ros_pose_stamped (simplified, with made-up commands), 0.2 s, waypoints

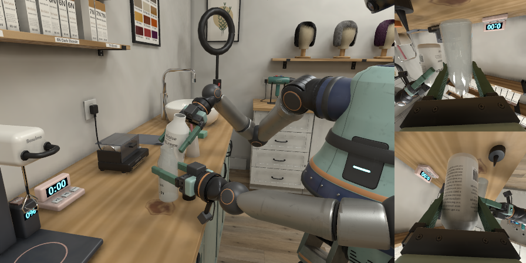R 391 -428 166, 78 18 -60, -38 90 -21, 70. L 458 -342 135, 23 -97 1, 97 23 -1, 52. Camera 730 231 411, -53 -81 -27, -84 55 1
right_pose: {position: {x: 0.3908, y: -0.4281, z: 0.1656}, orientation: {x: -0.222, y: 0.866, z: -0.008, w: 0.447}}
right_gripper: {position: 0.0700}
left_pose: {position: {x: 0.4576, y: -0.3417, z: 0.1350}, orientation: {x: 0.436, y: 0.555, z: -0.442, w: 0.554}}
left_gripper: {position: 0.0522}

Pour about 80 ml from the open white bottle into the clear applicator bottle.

right_pose: {position: {x: 0.4410, y: -0.4265, z: 0.1872}, orientation: {x: -0.240, y: 0.855, z: -0.069, w: 0.455}}
right_gripper: {position: 0.0638}
left_pose: {position: {x: 0.4571, y: -0.3429, z: 0.1342}, orientation: {x: 0.437, y: 0.554, z: -0.442, w: 0.554}}
left_gripper: {position: 0.0459}
